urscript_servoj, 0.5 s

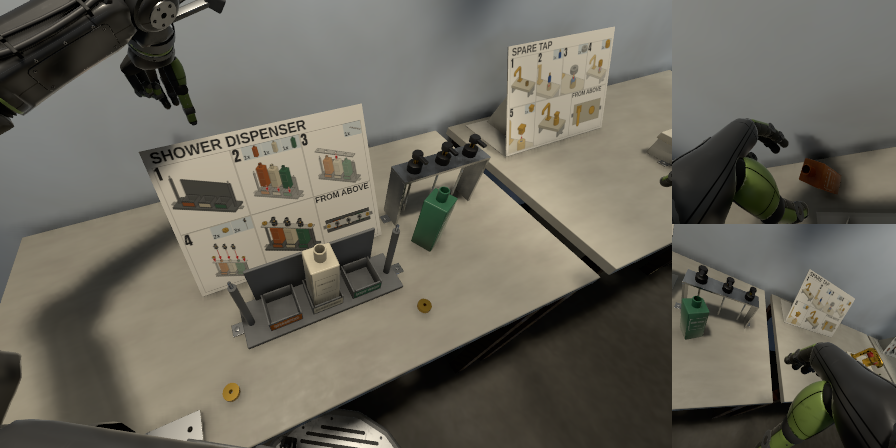R joints 11 87 23 121 86 -89 30, 381 -394 314, 0 0 -100, 100 0 0, 96, tips 15 -12 123, 21 106 124, 4 106 125, -13 107 122, -28 104 102. L joints 100 48 -84 83 58 -99 79, 583 365 283, 0 -1 -100, -62 -78 0, 72, tips 15 -3 124, 24 -90 126, 6 -90 125, -10 -40 66, -22 -39 60. Torso joints 425. Base. Head 7 50. Camera 99 9 569, 64 8 -77, 12 -99 0
servoj([0.2004, 1.5117, 0.3955, 2.1140, 1.4996, -1.5555, 0.5210]) # right
rq_move(0) # right
set_thumb([0.015, -0.012, 0.123]) # right
set_index([0.021, 0.106, 0.124]) # right
set_middle([0.004, 0.106, 0.125]) # right
set_ring([-0.013, 0.107, 0.122]) # right
set_little([-0.028, 0.104, 0.102]) # right
servoj([1.7459, 0.8428, -1.4617, 1.4458, 1.0075, -1.7361, 1.3831]) # left
rq_move(65) # left
set_thumb([0.015, -0.003, 0.124]) # left
set_index([0.024, -0.090, 0.126]) # left
set_middle([0.006, -0.090, 0.125]) # left
set_ring([-0.010, -0.040, 0.066]) # left
set_little([-0.022, -0.039, 0.060]) # left
set_torso([0.425])
set_base([0.000, 0.000, 0.0000])
set_head([0.1216, 0.8730])

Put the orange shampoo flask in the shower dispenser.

servoj([0.2012, 1.5046, 0.3989, 2.1167, 1.4959, -1.5621, 0.5207]) # right
servoj([1.6185, 0.6547, -1.5164, 1.0660, 0.9458, -1.8927, 1.8627]) # left
set_middle([0.006, -0.090, 0.126]) # left
set_little([-0.021, -0.039, 0.060]) # left
set_torso([0.426])
set_base([0.000, 0.000, 0.0001])
